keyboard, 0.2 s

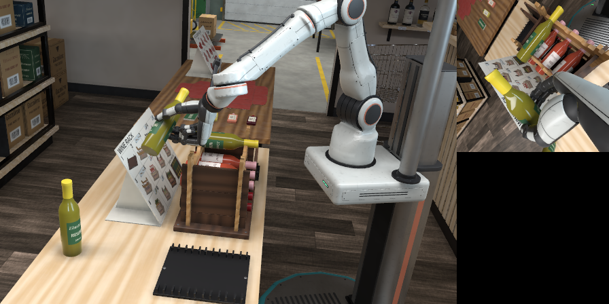R -154 540 1376, -92 33 23, 40 81 44, 51, tips 21 31 176, 34 102 178, 9 103 178, -14 60 80, -31 59 72. Base. Camera 897, 3 41 91, 100 -6 0

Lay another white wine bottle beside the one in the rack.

> d20 r2 w22 k8 e9 x15
